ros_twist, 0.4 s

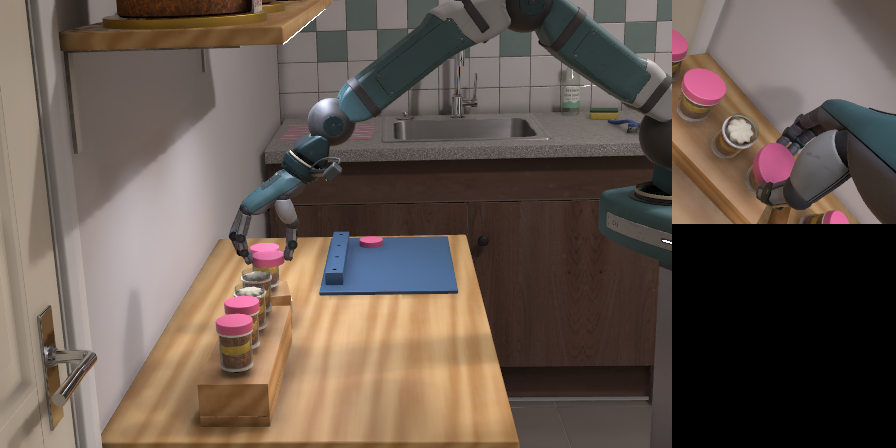R 704 -216 178, -1 0 -100, 94 -33 -1, 47, tips 15 16 124, 21 78 125, 4 77 125. Base. Camera 1238 1236 643, -40 -88 -26, -91 42 -3

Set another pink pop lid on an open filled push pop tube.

twist: {linear: {x: 0.107, y: 0.087, z: -0.004}, angular: {x: 0.01, y: 0.00, z: 0.16}}
gripper: {position: 0.032}
thumb: {thumb_x: 0.000, thumb_y: 0.000, thumb_z: 0.000}
index: {index_x: 0.000, index_y: 0.000, index_z: 0.000}
middle: {middle_x: 0.000, middle_y: 0.000, middle_z: 0.000}
cmd_vel: {linear: {x: 0.000, y: 0.000}, angular: {z: 0.000}}
